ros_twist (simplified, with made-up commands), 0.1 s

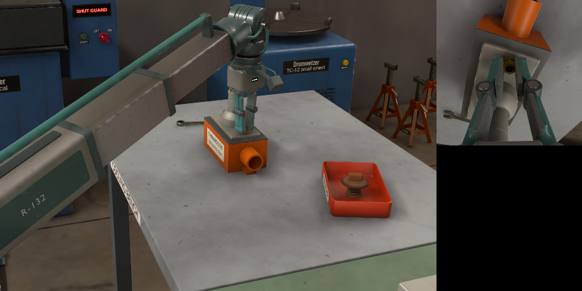R 703 423 103, 0 0 -100, -93 -36 0, 13. Base. Camera 197 -816 635, 31 86 -40, 94 -33 2

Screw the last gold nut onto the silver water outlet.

twist: {linear: {x: 0.000, y: 0.000, z: 0.000}, angular: {x: 0.00, y: 0.00, z: -2.08}}
gripper: {position: 0.000}
cmd_vel: {linear: {x: 0.000, y: 0.000}, angular: {z: 0.00}}
